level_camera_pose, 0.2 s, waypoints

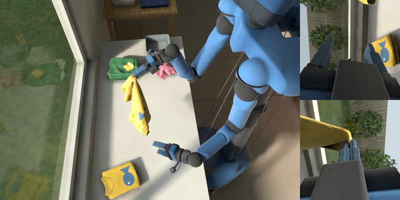R -126 1062 886, -86 31 -40, -28 -95 -13, 3. L -22 1351 607, -84 31 44, 27 95 -14, 70. Base. Camera 1676, -4 83 56, 100 5 0
R468766471414531460472405487003 L494838402416531544527595486070 B500500500

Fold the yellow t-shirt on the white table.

R468766471414531460472405487000 L494838401416531544527595486070 B498456500
